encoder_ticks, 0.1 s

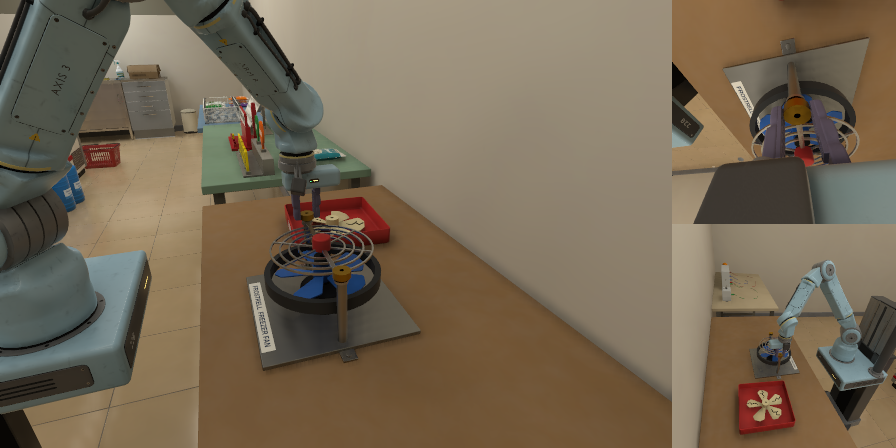R joints 29 33 47 116 -48 53 -66, 498 53 142, 0 0 -100, 100 1 0, 26. Torso joints 522. Base. Camera 356 -621 429, 28 87 -41, 95 -31 -2
2372,2428,2587,3366,1500,2653,1303,26,522,0,0,2048

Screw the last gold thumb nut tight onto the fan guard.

2321,2408,2522,3362,1555,2629,1589,15,522,0,0,2048
